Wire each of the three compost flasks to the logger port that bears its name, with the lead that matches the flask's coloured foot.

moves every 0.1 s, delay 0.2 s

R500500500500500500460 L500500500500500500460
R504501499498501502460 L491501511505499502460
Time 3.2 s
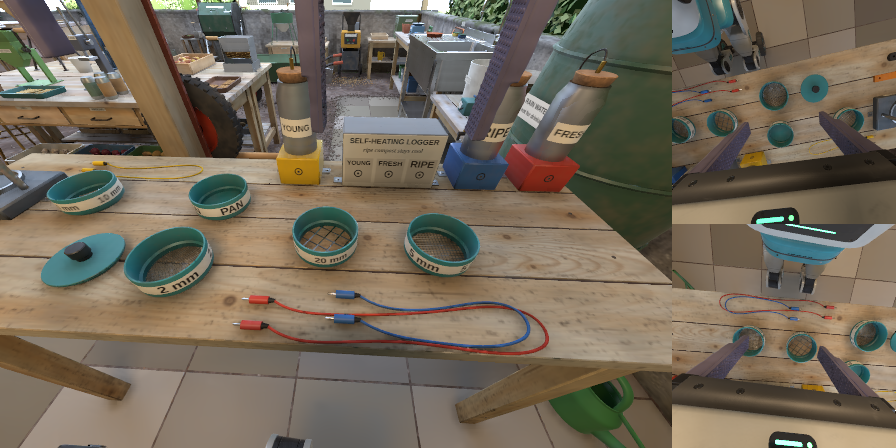C543 R519523303500600500401500512128e575472255 L426511318500600500401500512128e402478255

R509503497495504505460 L477503528513498506460
R515505494492506508460 L464501541519498511500
R520505491490508511460 L454496546523499514500
R524505490490510512460 L447487545526501517460
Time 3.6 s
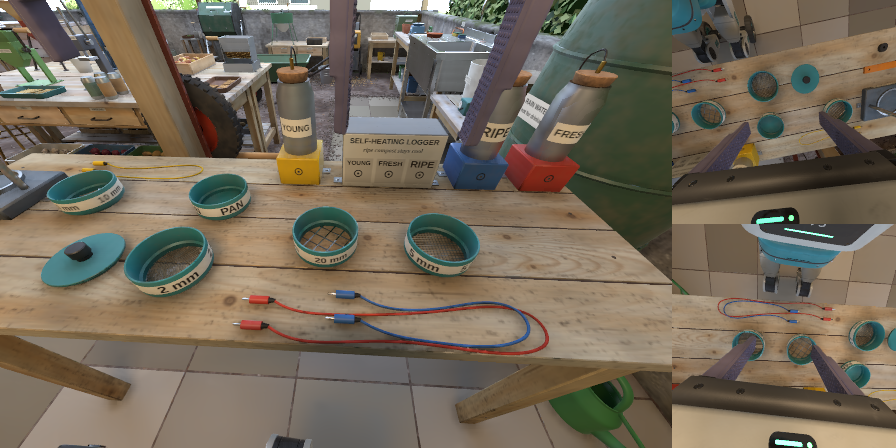C543 R523525302492599493402494517084e582473256 L416512329491598517401489509111e400479254

R526505490490510511467e539512493 L443479544527502520460
R527506491490511511500e537513491 L443470541527505522460
R527506493491512510500 L444462537526507525480
R528506494492512509500 L449453531526509528500
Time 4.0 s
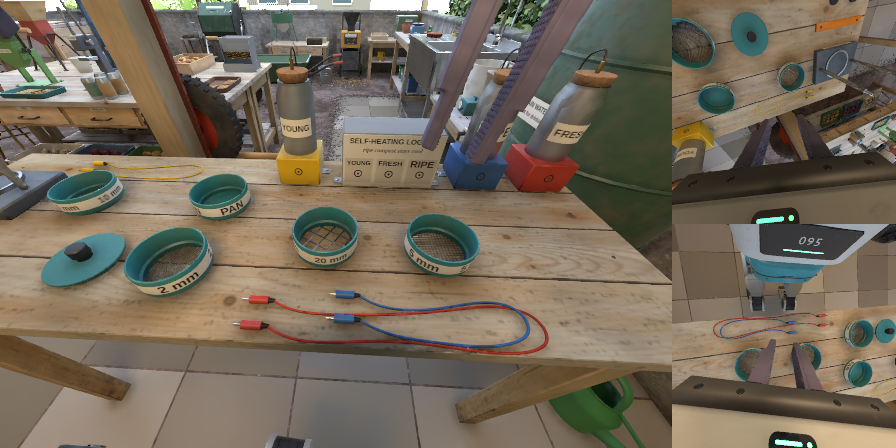C543 R534527298472594482408480534030e600479253 L392503348467578553408460503031e393483248

R529507494493513508500 L456446526525512530500
R529508495493514507500 L467442520523515533500
R529508496494514507500e533525485 L478439514522517537500
R528509497494515506500 L493442507520518539500
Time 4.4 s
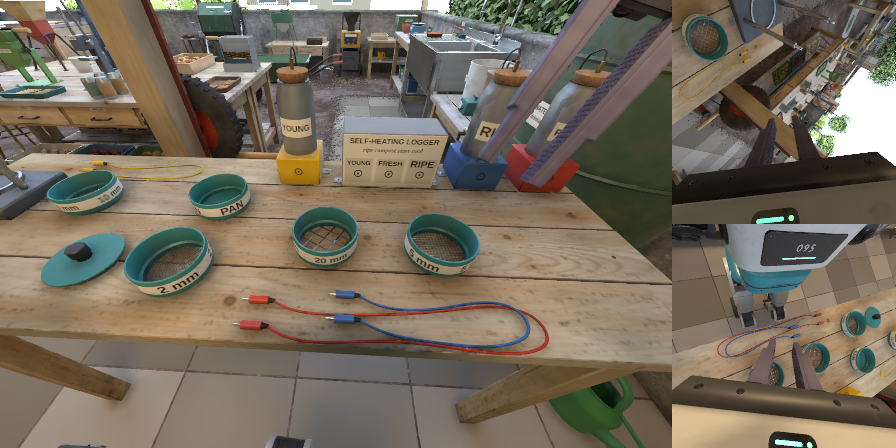C543 R547530295456587479421473555030e615488247 L373481360454535582435424496030e383492241

R528509497494515505500 L508450501517519539500
R527509496495514504500e525526482 L521462495514519539500
R527510496495515504500 L531475490511519538500
R525510497495514503500 L535486488509518535500e488534494
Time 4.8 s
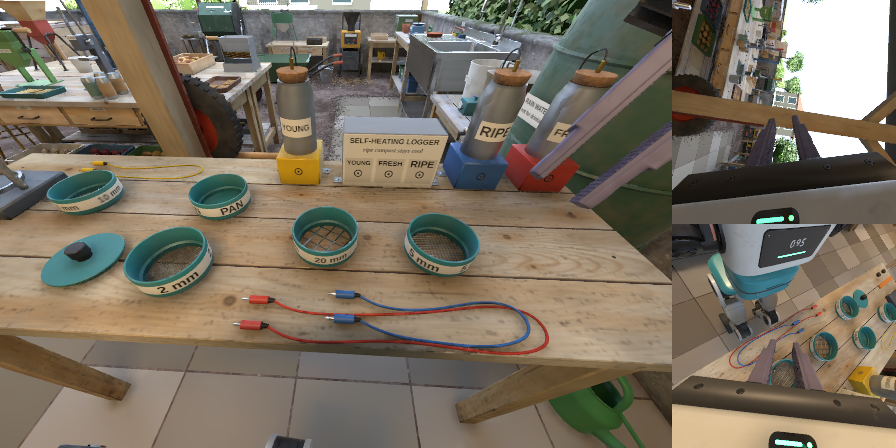C543 R560534293444581483438472573030e628499239 L375459361474489596485402485030e374509236

R521508497496512502500e515521485 L534496487506516529500e492530495
R517507497497511502500e513522487 L531504487504514525500e493531502
R516507497497510501500 L531508487504513525500e494530504
R515506498497509501500 L529511487503511523500e496522500
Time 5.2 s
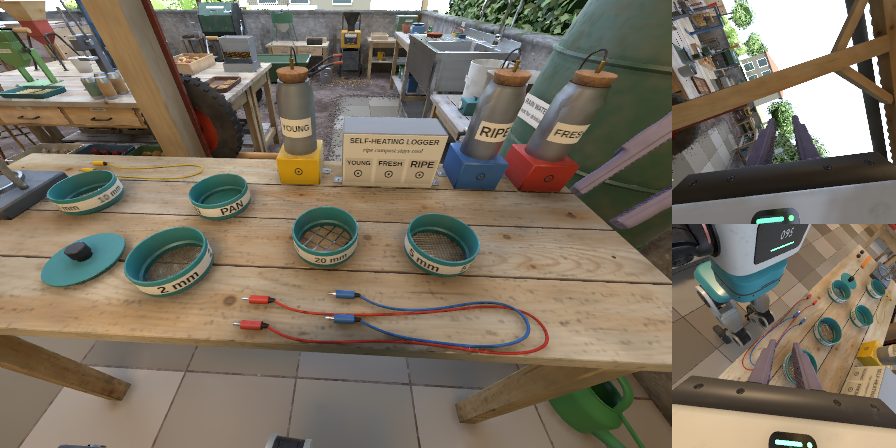C543 R569538292437577490456475586030e636510231 L390457355508474596525407473030e369523235

R513505497497508501500 L525514487502510519500
R513505497498507500500 L523517488501509517500
R512505498498507500500e505515492 L521517487501509516500
R512505497497508501500e505517493 L521519487501510517500
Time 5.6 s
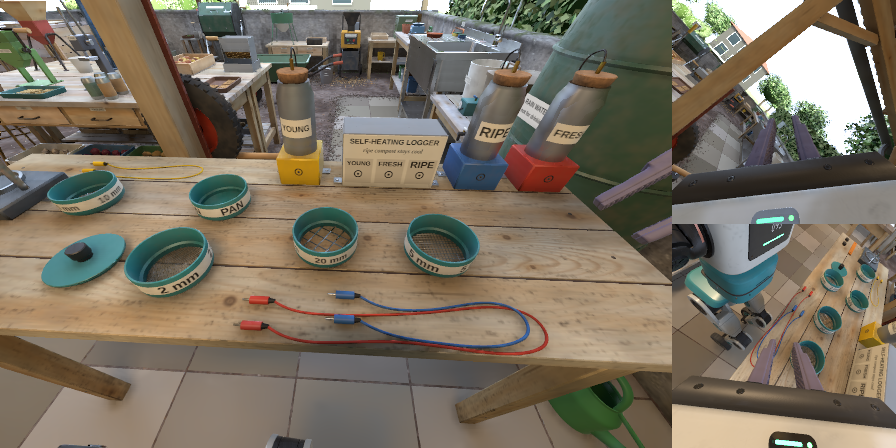C543 R576541291435576496468478592030e639516226 L401463349530476592546419464030e368529233

R517507496497511501500 L525529483500512522500
R522508495496514500500 L530540476500515527500
R519507495496512500500 L525535477501513522500e499510493
R511504497498506500500 L513522487500508513500e499509500
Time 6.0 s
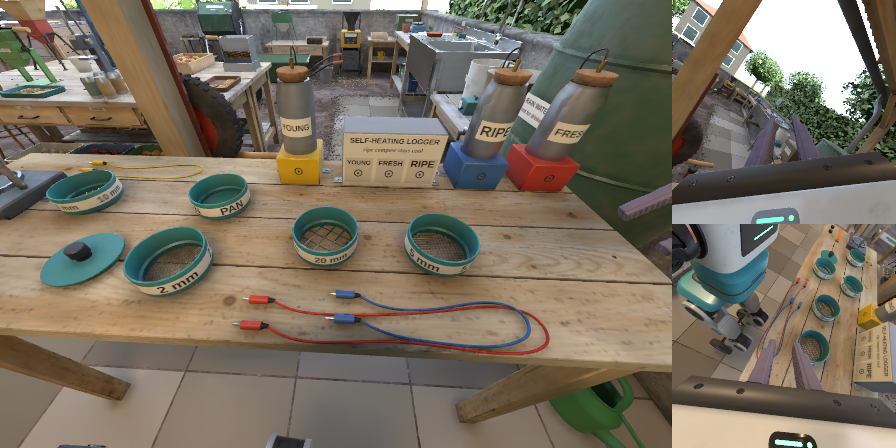C543 R583543289434575503484482597030e641524220 L412475341552489584562437453030e368532228

R505503499499503500500 L505513495499504507500e499507503
R504502499499503500500 L503510496499503505500e499507505
R504501498499503500500e500502499 L503510495500503505500e500511507
R504501499499503500500e500499498 L503509496500503505500e500512509
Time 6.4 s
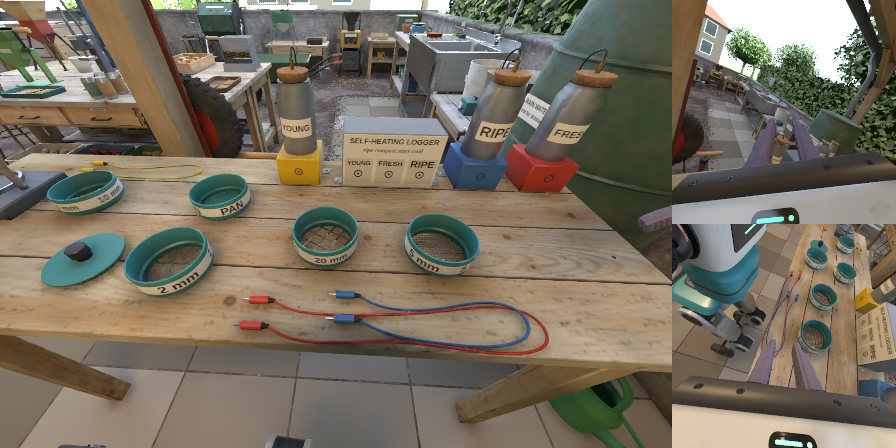C543 R587545288434575506492484598030e642528217 L416483337561497579566447447030e368536229

R504501499500503500500e501505497 L503509496499503504500e501512510
R505502498500503500500e501505498 L504509495499502505500e500512510
R505503498499503500500e501505497 L503509495500502505500e501513510
R504502499499503500500e500505498 L503509495500503505500e502512510
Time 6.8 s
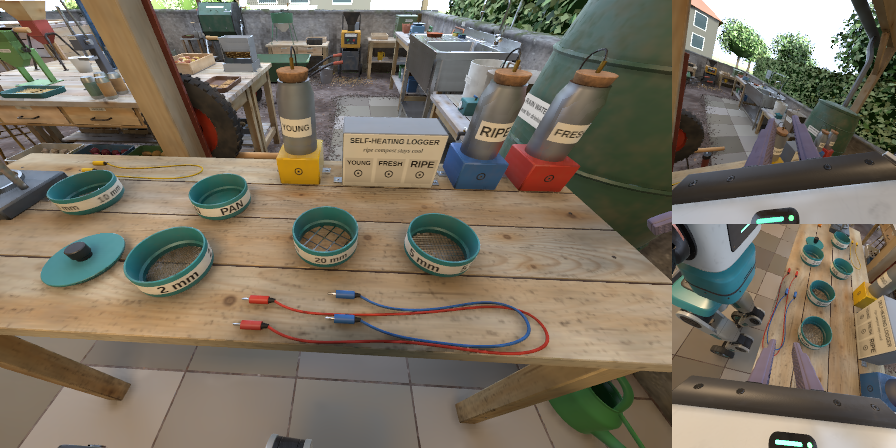C543 R589546287435575509497485599030e642530216 L418487335564502577568451445030e368541233

R504502499499503500500 L503510495499503505500e502512513
R505501498499503499500 L503509495499502504500e502512513
R505501498499503499500 L504508495500503505500e502512511
R513504495498508500500 L504509495500503505500e502509510
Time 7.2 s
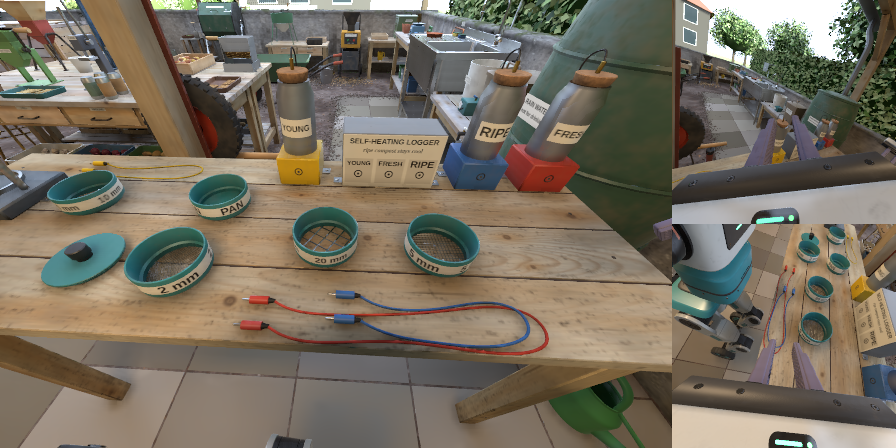C543 R591547287435576511501487599030e642532214 L419491332566507575569456443030e368547238

R524508491496516500500 L502505496
R522508492496514499500 L501501498
R509503497
hold
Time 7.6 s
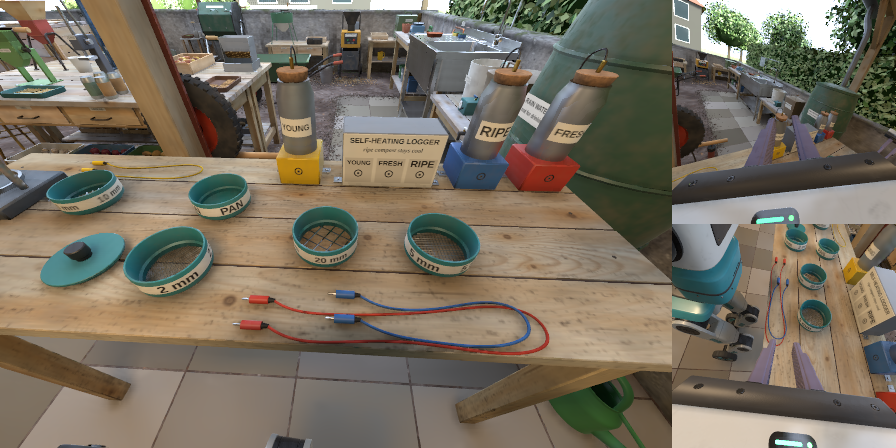C543 R599549284438576519519491598030e642540210 L420494331568510573569459441030e369549240

hold
hold
hold
R487502500495500501500
R472504500492499502500
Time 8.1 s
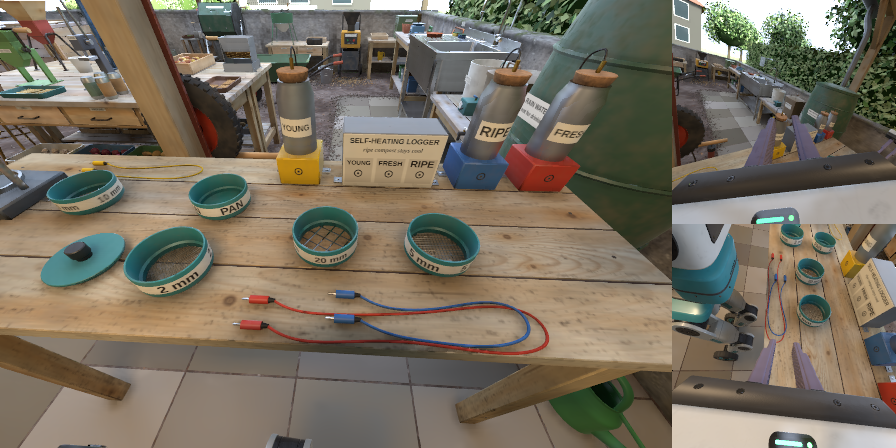C543 R599549284439577518519492598030e642540210 L420494331568510573569459441030e369549240

R459506501494498501500
R452507502498497501500
R449507502500497501500
R448507503500497501500
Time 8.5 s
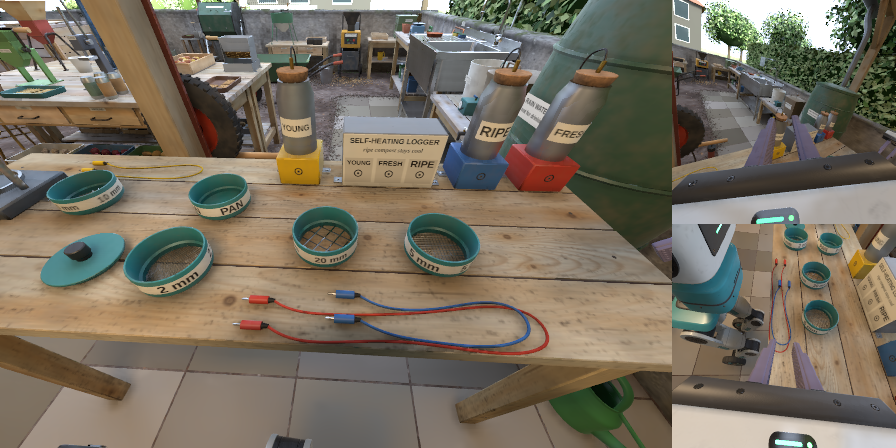C543 R585551284437577510517500599030e642534213 L420494331568510573569459441030e369549240

R448507503
R448507503501498501500 L500500500
R448507503501497501500
R448507503501497501500e491471527
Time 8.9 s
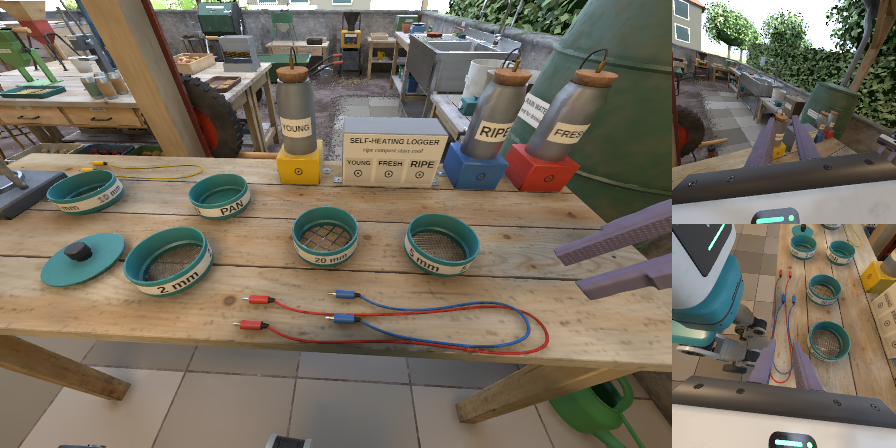C543 R562555285437577508513501599030e641526221 L420494331568510573569459441030e369549240

R448508504501497501500
R449509504501498501500
R450513504501498501500
R453518503501497501500e478477536
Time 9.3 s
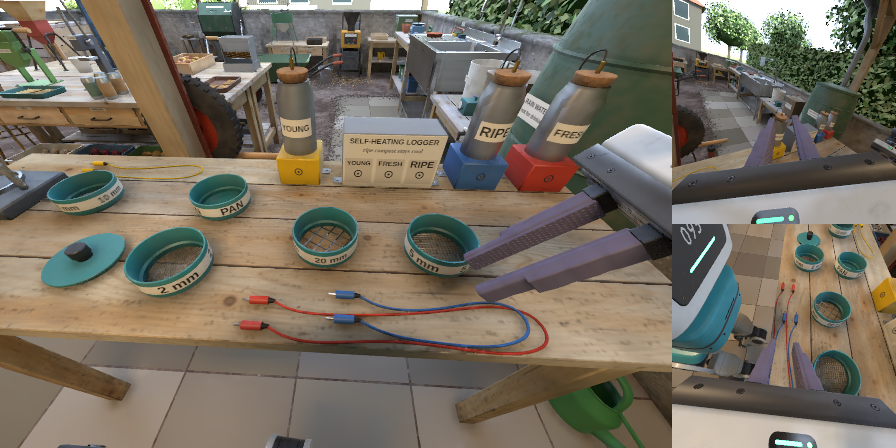C543 R539559287436577505508501600030e636513235 L420494331568510573569459441030e369550240

R463526502
R476531502500499501500
R488528501
R496521501
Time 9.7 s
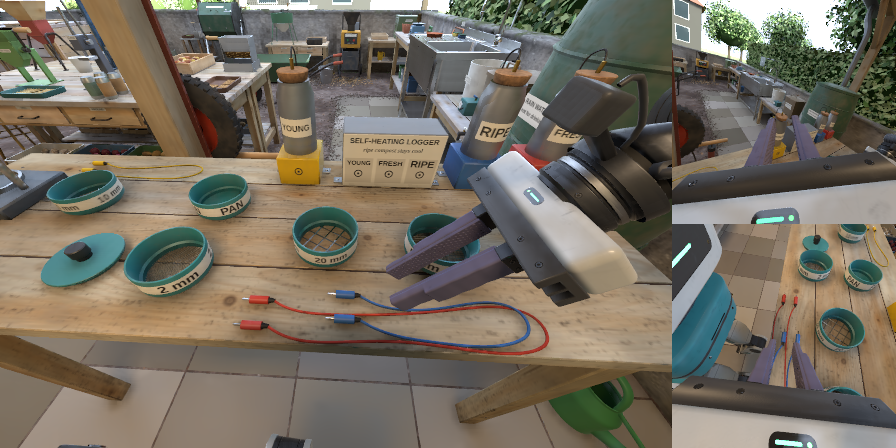C543 R521568288436577502505501600030e628506250 L420494331568510573569459441030e369549240

R500511501501500500500
R500504500
R500500500
hold
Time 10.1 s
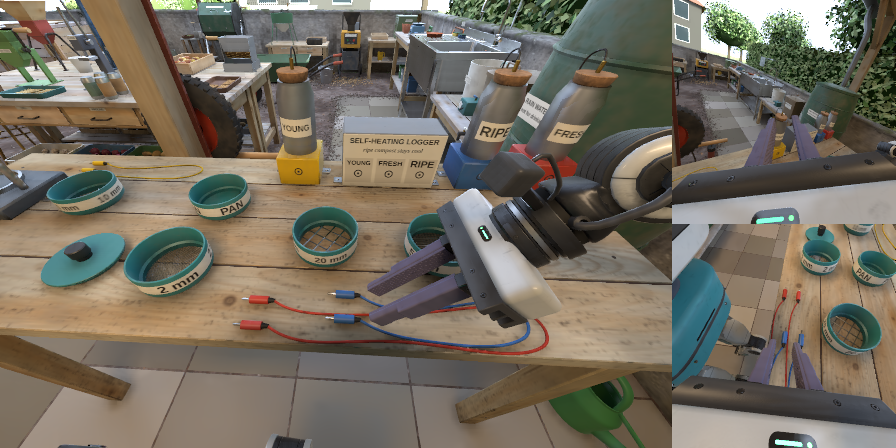C543 R519576288436577502504500600030e627507252 L420494331568510573569459441030e369549240

hold
hold
R492510501
R484519502500501500500
R482522501e481492521
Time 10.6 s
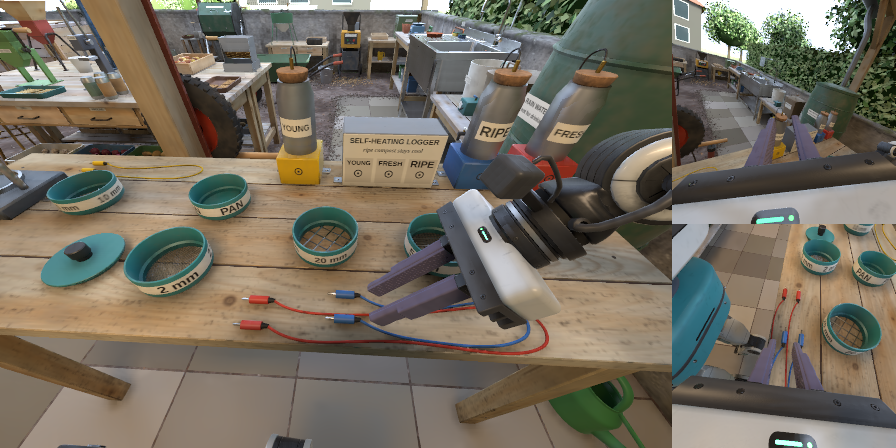C543 R518576288436577503504500600030e626507254 L420494331568510573569459441030e369549240

R484519501500501500500
R488514501
R492510501501501500470
R495506500
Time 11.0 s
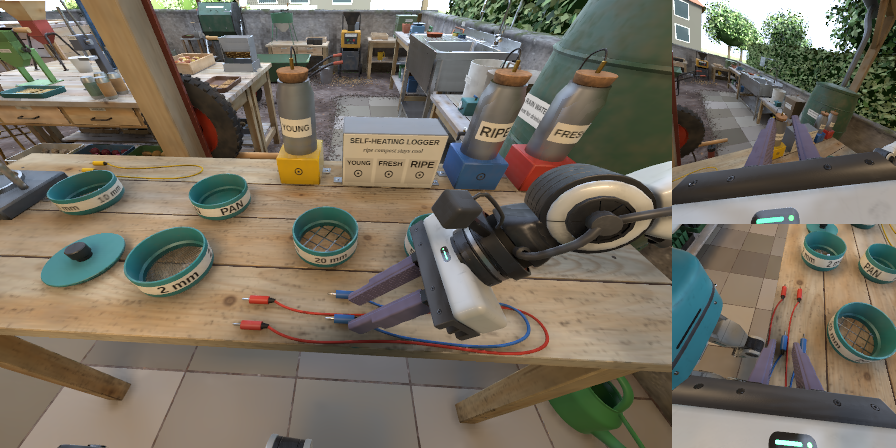C543 R511585289436577503505500600030e618504262 L420494331568510573569459441030e369549240

hold
hold
hold
hold
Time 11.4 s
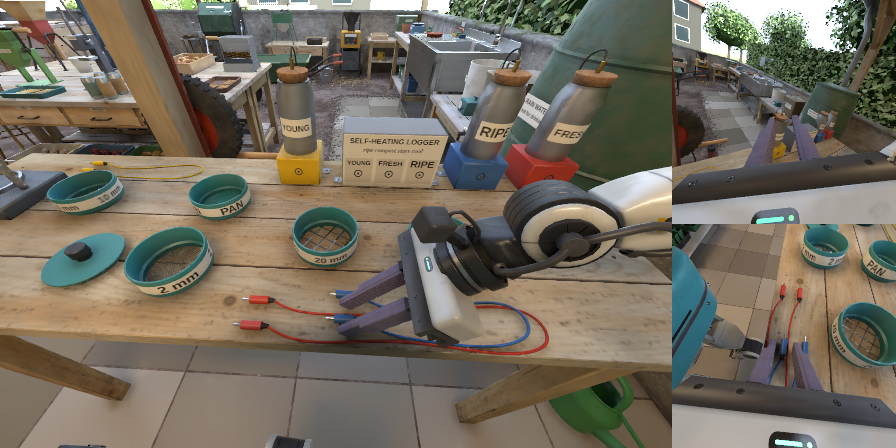C543 R509588289436577504506500600030e616503264 L420494331568510573569459441030e369549240

hold
hold
hold
R502485503
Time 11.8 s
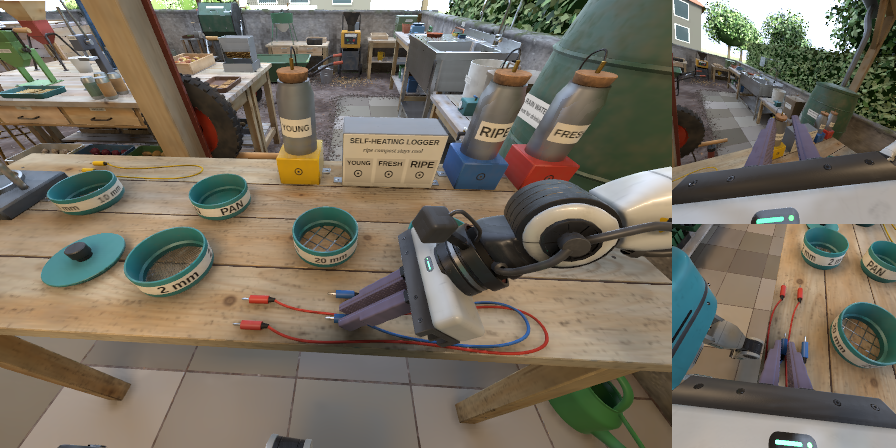C543 R509587289436577504506500600012e616503264 L420494331568510573569459441030e369549240

R503468506500501500500
R505455509500508500500
R507448513500515500500e504475470
R510447520500520500500e500471468
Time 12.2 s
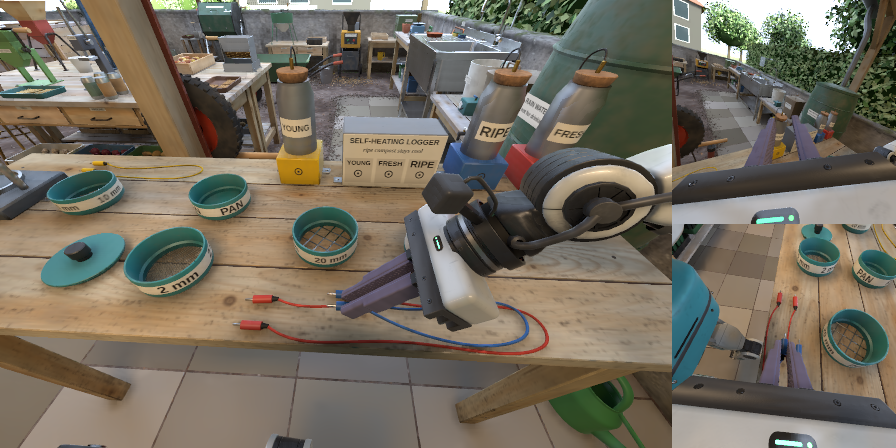C543 R510575291436577508511500599011e619500258 L420494331568510573569459441030e369549240

R513453528499523500500e496473471
R518464539500525500500e495481480
R522475548500526500500e495489491
R525488553500526500500e494495502
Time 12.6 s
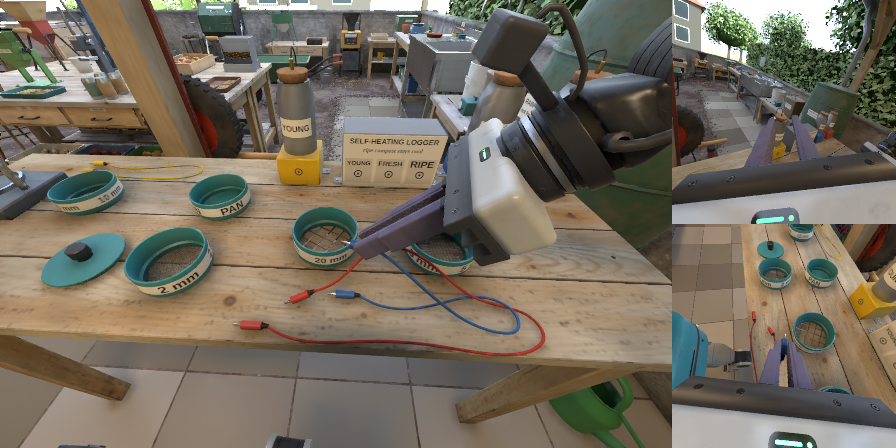C543 R517555304443577528544500590011e618490246 L420494331568510573569459441030e369549240

R526497555501525500500e493498510
R526502555501525500500e489497513
R527503555501526500500e485496516
R529504554501526499500e484496517
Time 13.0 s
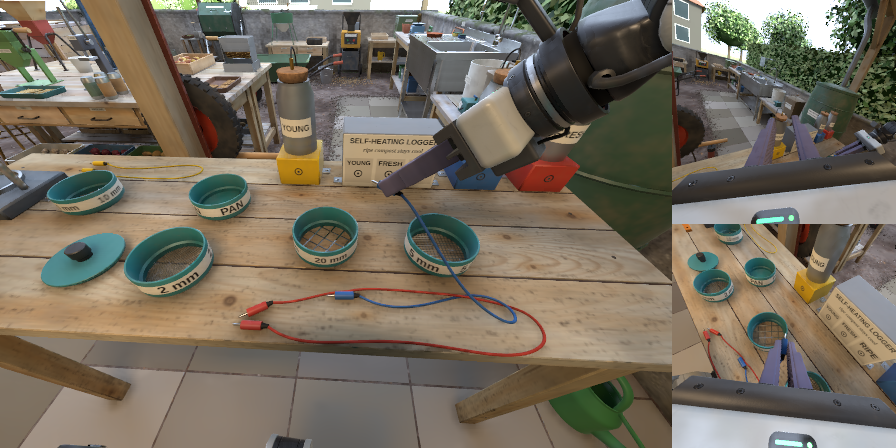C543 R528551328457577548575501566011e615488249 L420494331568510573569459441030e369549240

R532504551501526499500e484498518
R539504543501526500500e491503514
R544507534500525500500e497507511
R539521525500524499500e499513516
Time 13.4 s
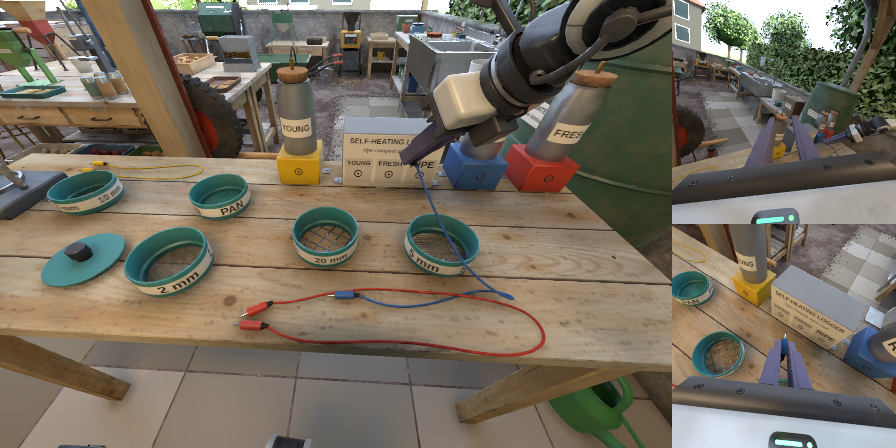C543 R543553349479577561595500532011e610488256 L420494331568510573569459441030e369549240

R528535518501523499500e497519523
R515538514501518499500e493516523
R506534511500511500500
R502527509500505500500e495513515
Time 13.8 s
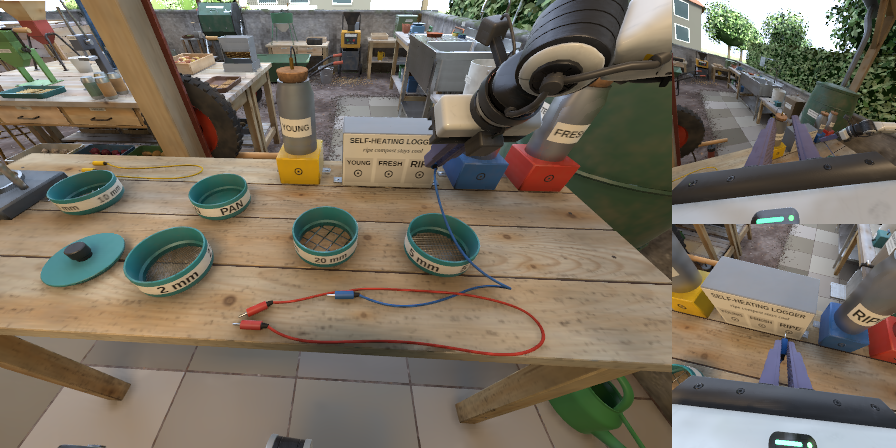C543 R556565358501577564600500499011e608495265 L420494331568510573569459441030e369549240

R501519506e502516511
R500510503e503511506
Re501504502
hold
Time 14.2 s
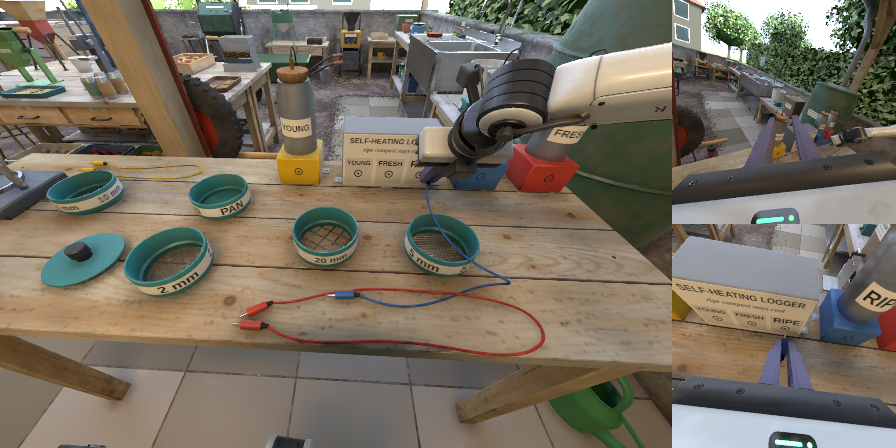C543 R556574361504577564600500495011e607501270 L420494331568510573569459441030e369549240

hold
hold
R500504505
R501508509
R501511509
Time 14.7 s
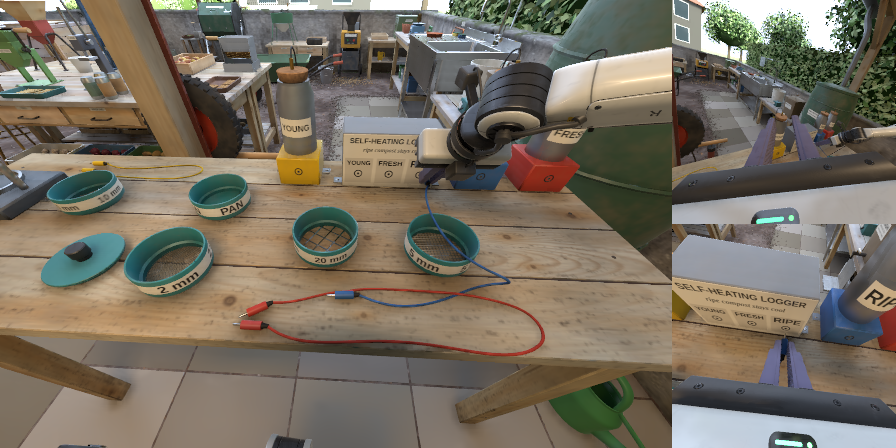C543 R556574362504577564600500495011e607501271 L420494331568510573569459441030e369549240

R500511507
R500507505
R500503503
R500501506
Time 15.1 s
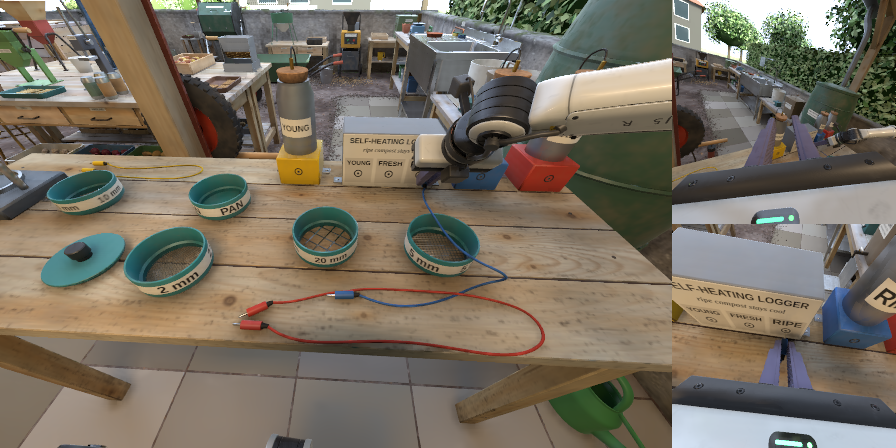C543 R557579365504577564600500495011e606504273 L420494331568510573569459441030e369549240

R500500508
R500500506
hold
R500500502501500501500
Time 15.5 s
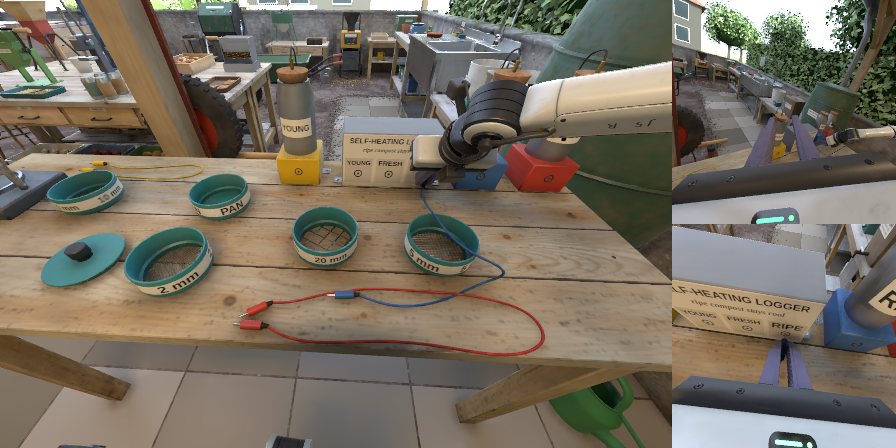C543 R557579368504577564600500494011e605504274 L420494331568510573569459441030e369549240

hold
hold
R500500509
R500500515
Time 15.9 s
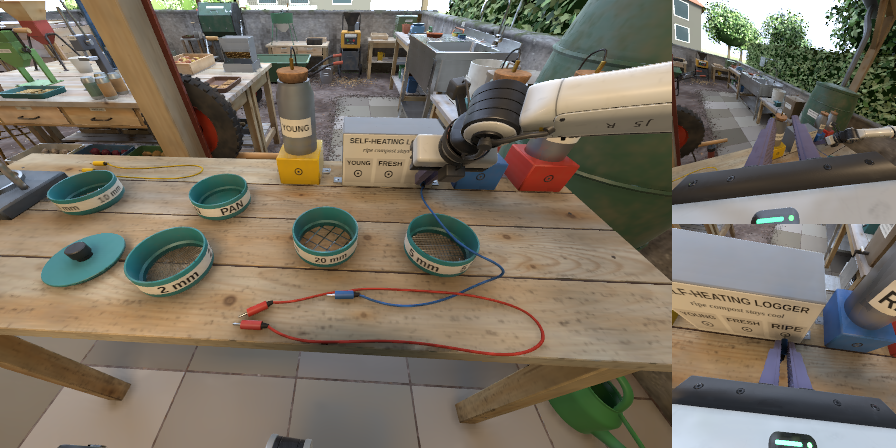C543 R557579368503577564600500494011e605505274 L420494331568510573569459441030e369549240

R501500517
R501498520502500500500
R502498520
R501498515
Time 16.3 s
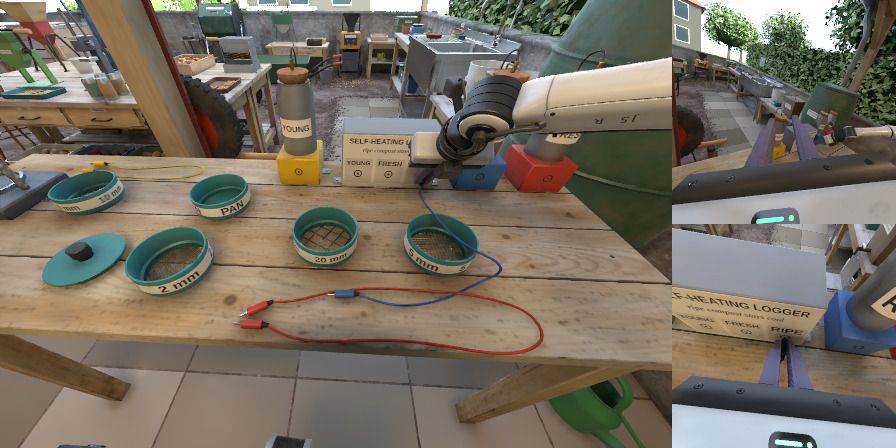C543 R557580371503579562600500494012e603506277 L420493331568509573569459441030e369550241

R500498503
R500498497
R500498495
hold
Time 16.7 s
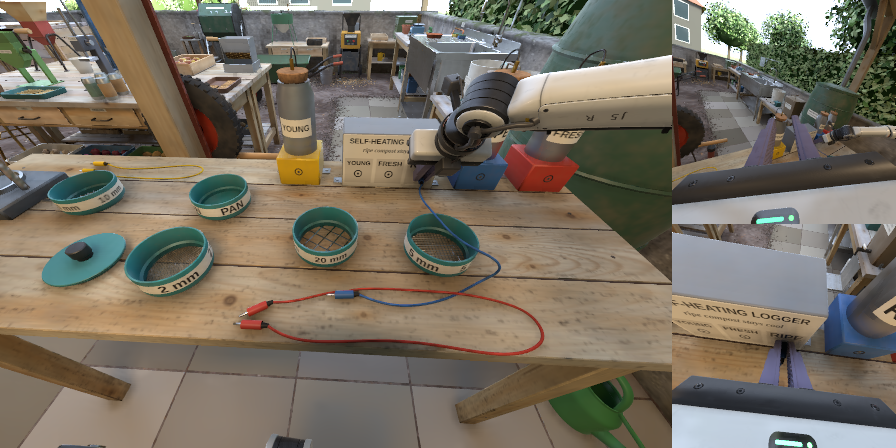C543 R557579372504577563600500494011e604506276 L420494331568510573569459441030e369549240

hold
R500499499500500500500
hold
hold
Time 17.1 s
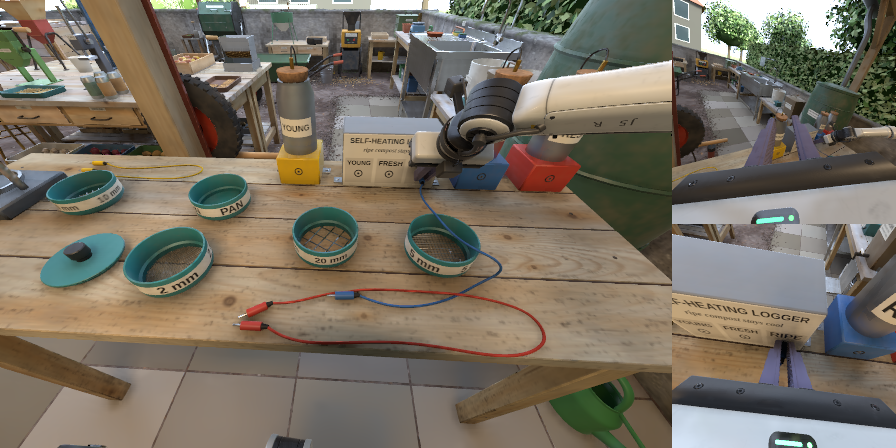C543 R557579371503576565600500494011e604506276 L420494331568510573569459441030e369549240

hold
R500500500
hold
hold
hold
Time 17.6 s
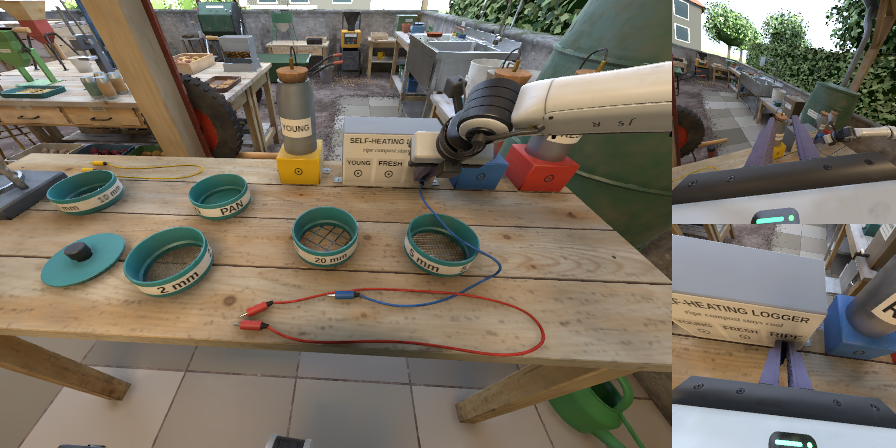C543 R557579372503576565600500494011e604506276 L420494331568510573569459441030e369549240

R500500500500500500518
hold
hold
hold
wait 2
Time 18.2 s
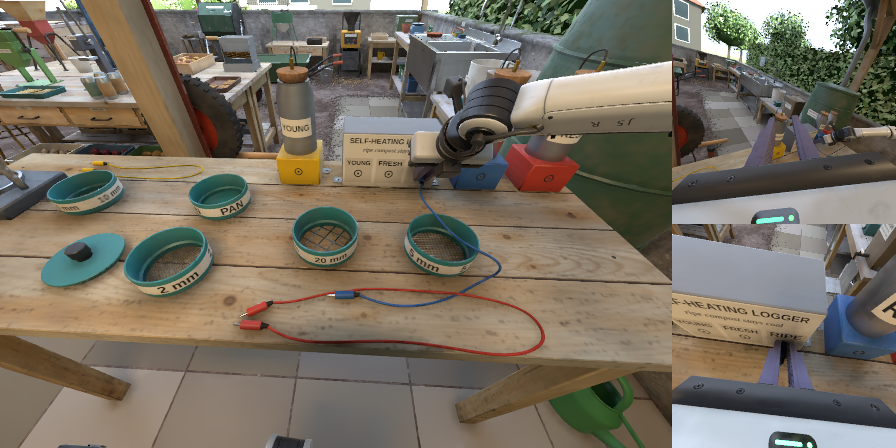C543 R557579372503576565600500494030e604506276 L420494331568510573569459441030e369549240

hold
R500491493
R499478483499500500500
R493468474499495500500
R486467470500487500500
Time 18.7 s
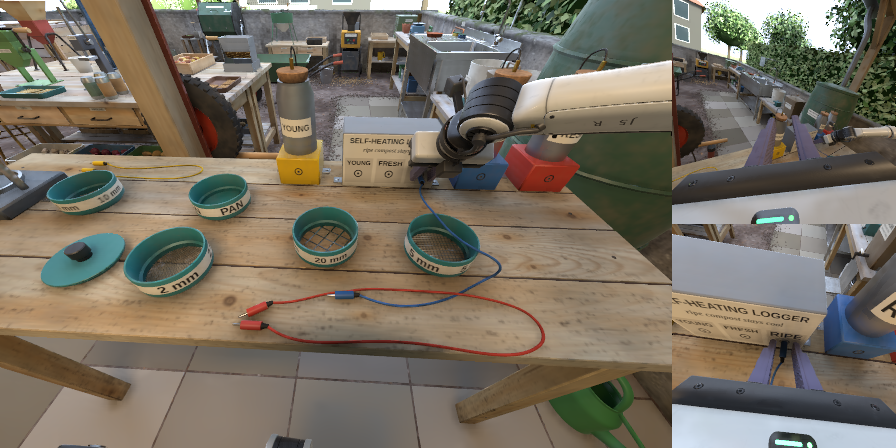C543 R557577369503576564600500494029e606504273 L420494331568510573569459441030e369549240

R480472469500480500500
R475479470499476500500e519497480
R471487471499474500500e515501485
R468492472500474500500
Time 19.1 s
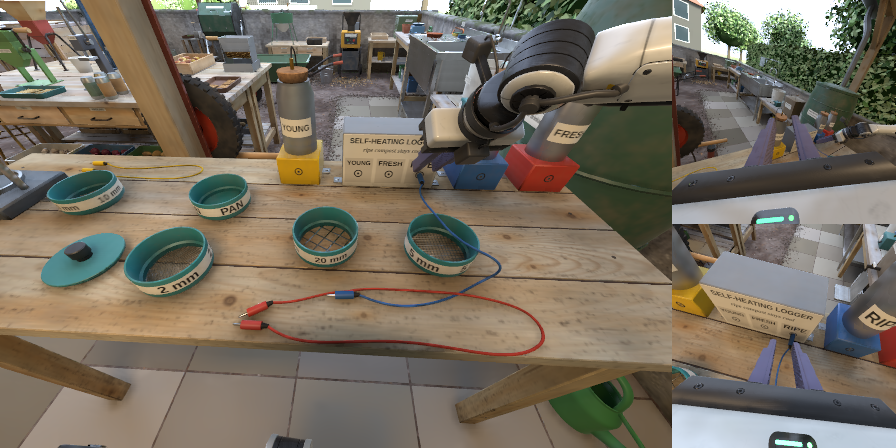C543 R550563356489576564599500517029e614500264 L420494331568510573569459441030e369549240

R466496472500474500500
R465499472499474500500
R465501472499474500500
R465501472500474501500
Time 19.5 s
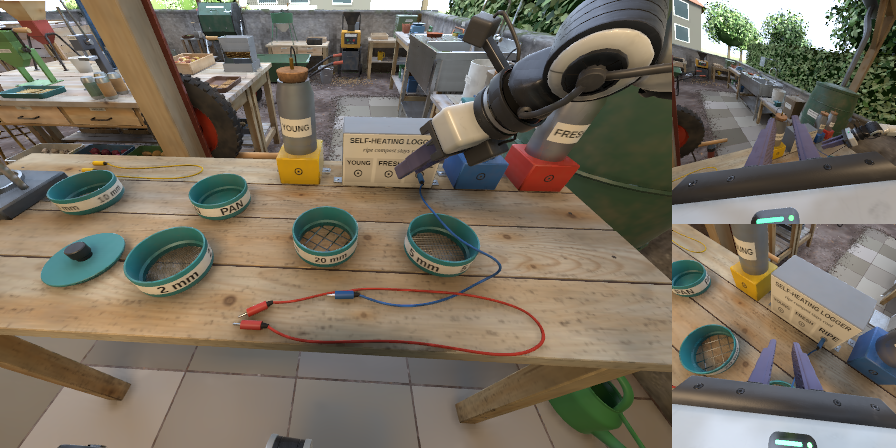C543 R535560344466577554584499554029e618503262 L420494331568510573569459441030e369549240

R466501472500474501500
R467501471500474500500
R466501471500474500500
R467501471499473500500e489510517
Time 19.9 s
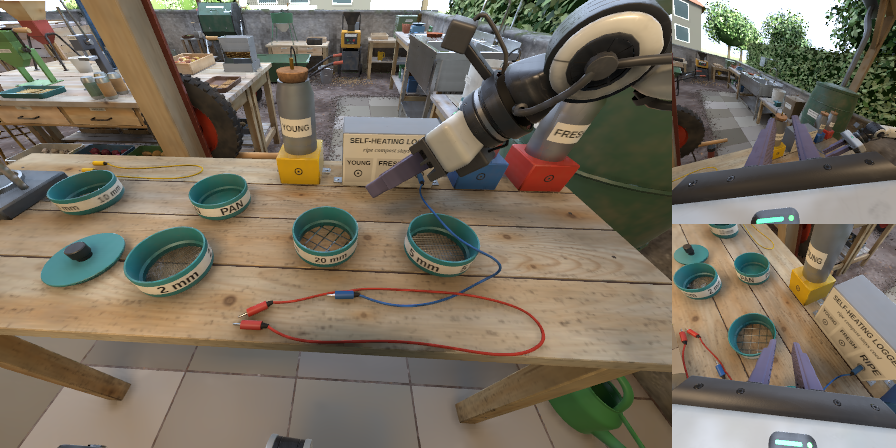C543 R520560331447576537557500582029e618509266 L420494331568510573569459441030e369549240

R468501471499473500500e486509518
R468501471500474501500
R468501470500474501500
R469502470500474500500
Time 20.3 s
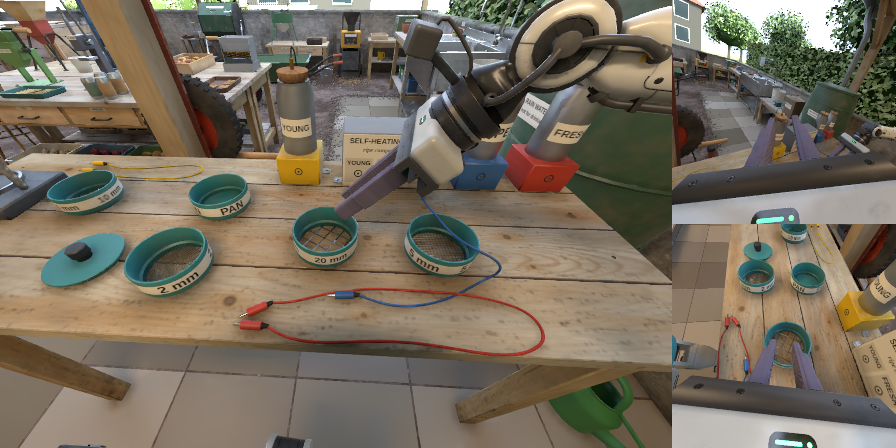C543 R505561318437577512519500598029e612513274 L420494331568510573569459441030e369549240

R470506471500475500500
R471510472500475500500
R476516475500476500500
R481524480500479500500
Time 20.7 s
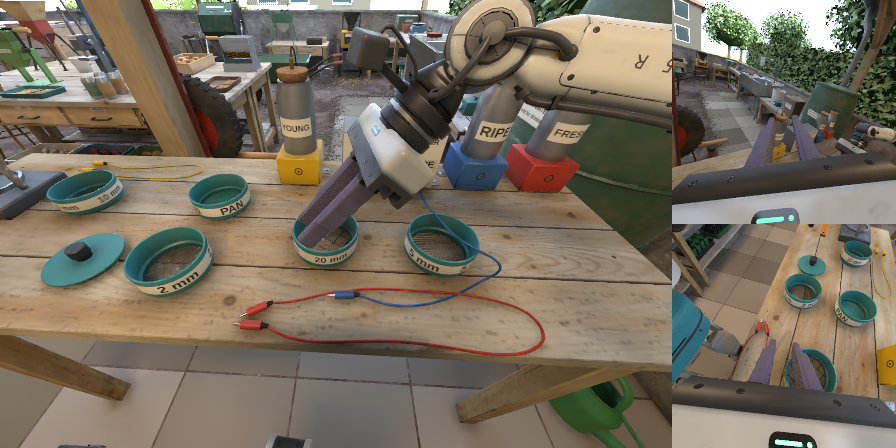C543 R491562305437577487480500598029e600519284 L420494331568510573569459441030e369549240

R488528487500486500500
R495526494e493511505
R499518499e500505501
hold
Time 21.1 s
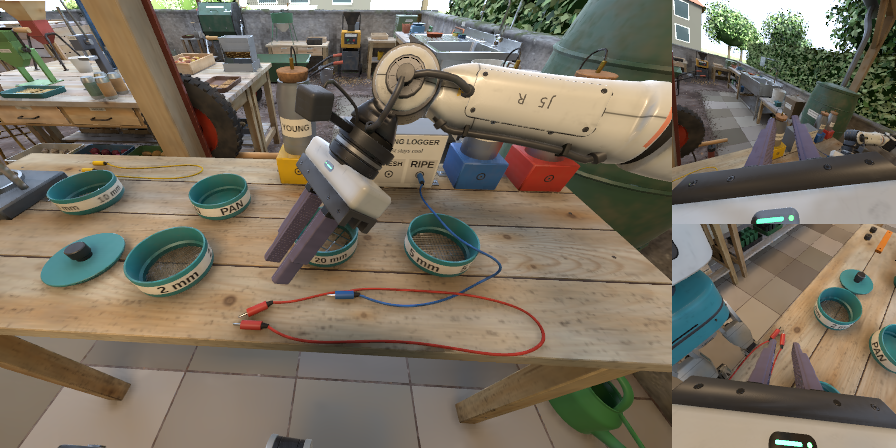C543 R484573297443577470454501589029e592526289 L420494331568510573569459441030e369549240

hold
hold
R500500500
hold
hold
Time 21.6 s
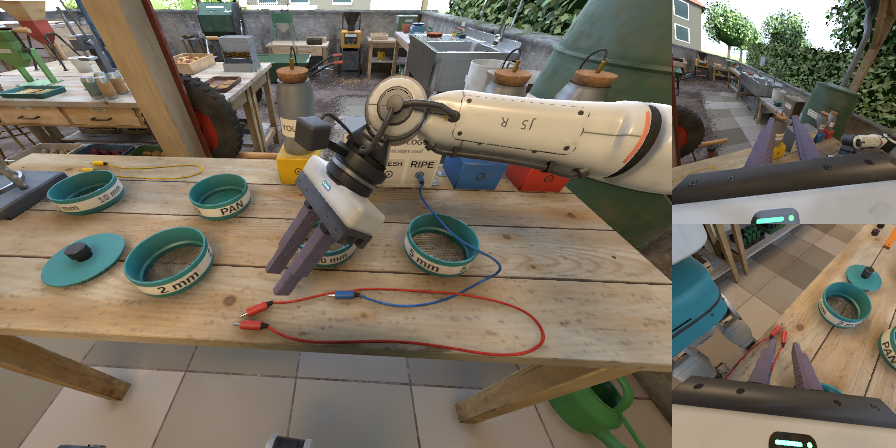C543 R484576297443577471455501589029e592526289 L420494331568510573569459441030e369549240

R493509496500499501489
R486519493501499501500
R484521492
R486519492
R489515494
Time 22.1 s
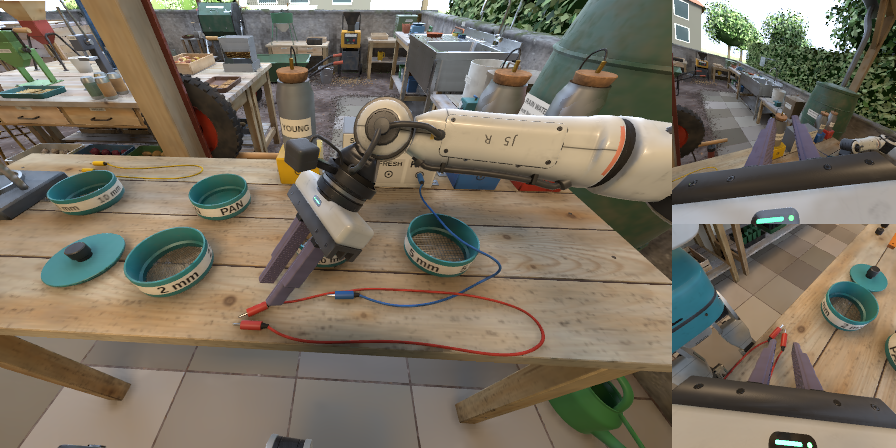C543 R479583295443577471454499589018e589529290 L420494331568510573569459441030e369549240

R492510496500500500481
R496505498
R499505499
hold
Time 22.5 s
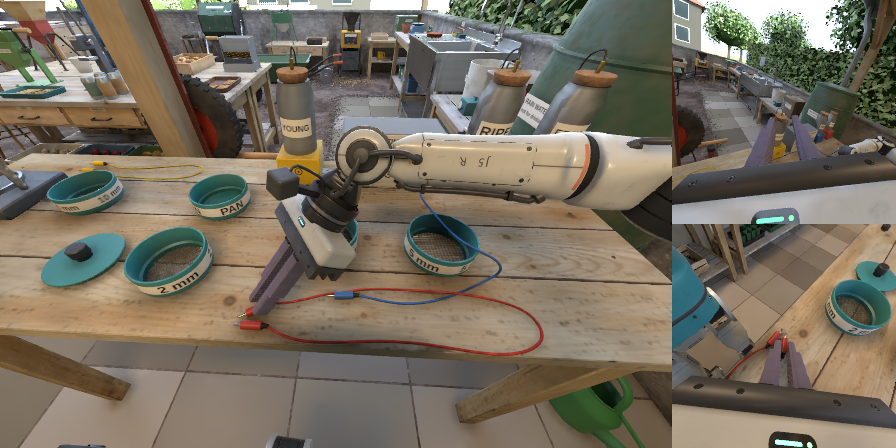C543 R476587293443577471454499589011e586531291 L420494331568510573569459441030e369549240

R499505499
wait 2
R499488499
R501469499500501500500
R508451501500506500500e511471492
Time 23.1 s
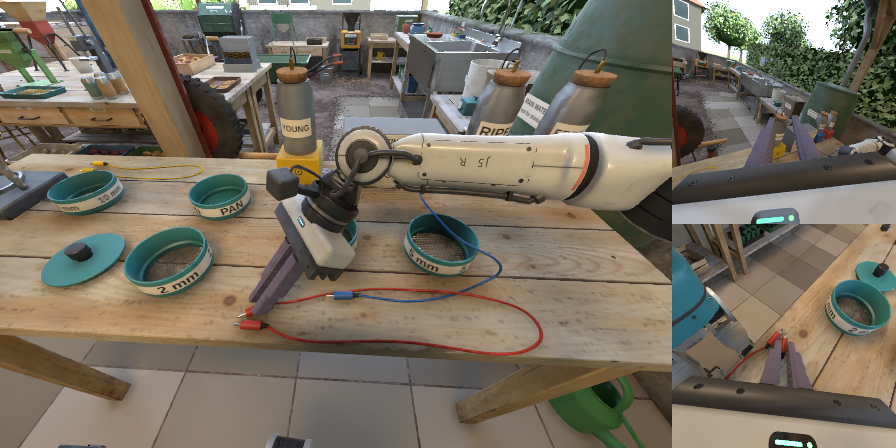C543 R476585293443577471454500589010e586530291 L420494331568510573569459441030e369549240

R518443502500511500500e523464485
R529444503500515500500e534467478
R540452503499517500500e542473471
R549460504499517500500e547481465
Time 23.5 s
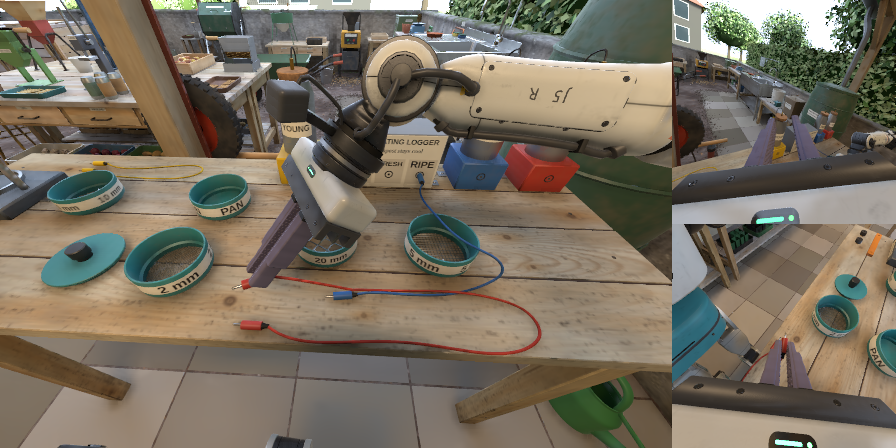C543 R483562294439577481469499595010e596516285 L420494331568510573569459441030e369550240

R554465504500517500500e548488460
R556468503499517500500e545492457
R556469504499517500500
R557470504500518499500
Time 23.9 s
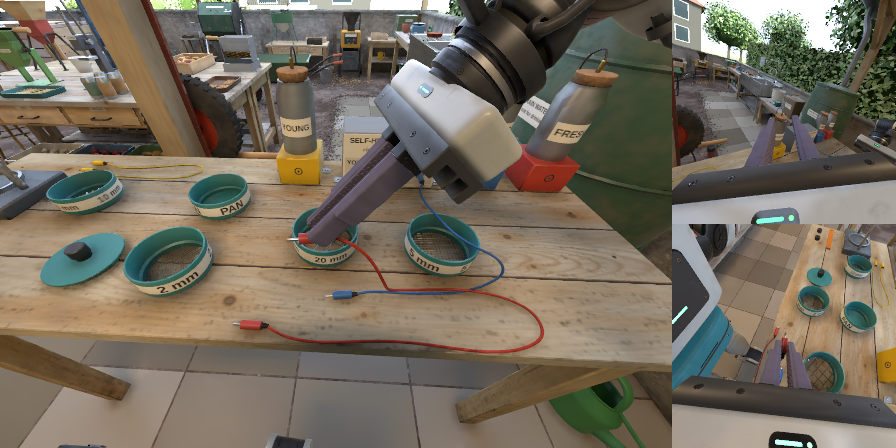C543 R506545295435576498496499600010e617510267 L420493331568510573569459441030e369549240

R557470504500518499500
R558469504499518499500
R558469505499518499500
R559469505500518499500e515503466
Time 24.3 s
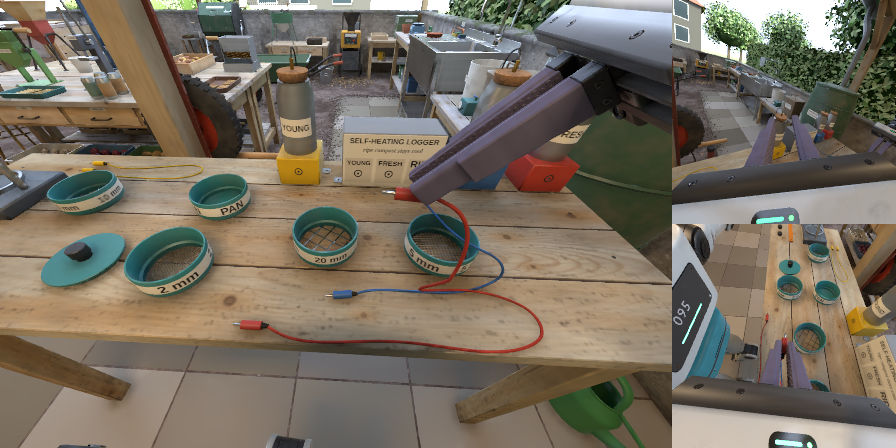C543 R532531297437576516523499597010e631511248 L420494331568510573569459441030e369549240

R560471505500517499500e512503469
R562476506499518500500
R564482507499518499500
R566491509500518499500
